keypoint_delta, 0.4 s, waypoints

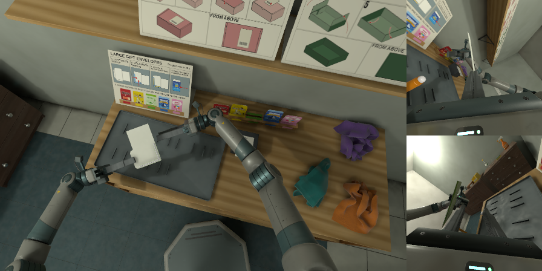R -182 943 355, -95 13 -30, -5 83 55, 55. L -283 906 234, 93 -11 34, 1 -94 -34, 0. Base. Camera 1131, 1 93 36, 100 -1 0

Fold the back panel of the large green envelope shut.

R450482497500486505505502473 L500500500 B500500500
